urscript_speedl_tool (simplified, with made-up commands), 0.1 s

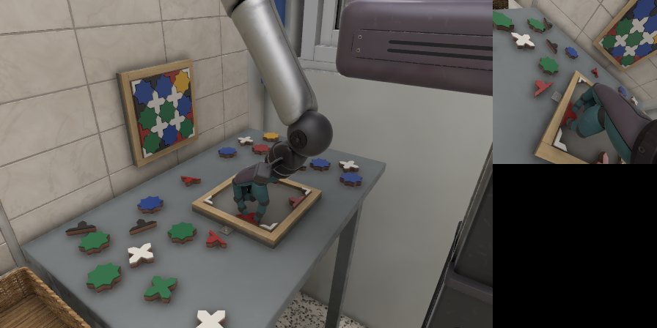R 6 418 566, 0 100 0, -80 0 60, 7, tips 15 30 124, 16 60 126, 7 45 63, -10 43 56, -22 42 51. Base. Camera 449, 0 47 89, 100 1 0

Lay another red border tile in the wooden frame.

speedl(in_tool([0.000, 0.000, 0.000, 0.00, 0.00, 0.00]), a=5)
rq_move(207)
set_thumb([-0.001, -0.062, 0.001])
set_index([-0.010, 0.075, 0.001])
set_middle([0.000, -0.001, 0.020])
set_ring([0.002, -0.005, 0.015])
set_little([0.000, 0.000, 0.000])
set_base([0.000, 0.000, 0.00])
